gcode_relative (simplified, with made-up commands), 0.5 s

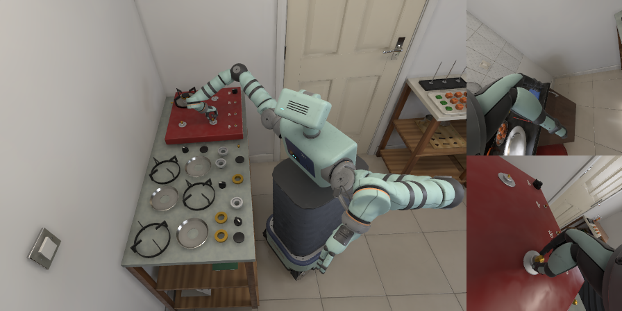R 269 -615 86, 0 0 -100, -100 -8 0, 9, tips 13 25 104, 13 55 105, 6 37 62. L 400 426 385, 0 0 -100, -97 -26 0, 81, tips 13 10 103, 18 -89 104, 3 -90 105. Base. Camera 715 585 1118, -28 -62 -73, -86 50 -9

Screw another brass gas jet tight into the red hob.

T1 G91 G1 X-0.3 Y-0.6 Z-0.1 A-0.1 B0.1 C59.0 S8.3
T2 G91 G1 X-0.1 Y0.3 Z-0.1
